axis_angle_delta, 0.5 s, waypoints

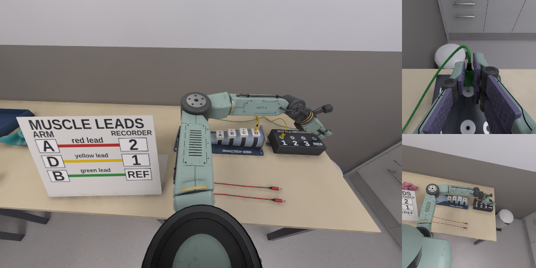R 652 -532 101, -3 -83 -55, -100 4 -1, 11. Base. Camera 235 1 532, 68 1 -73, 1 -100 0

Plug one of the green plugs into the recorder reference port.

position: 0.1 1.4 -0.5; rotation: 0.89 0.44 -0.10 0.5; gripper: 0.0
base: 0.0 0.0 0.0
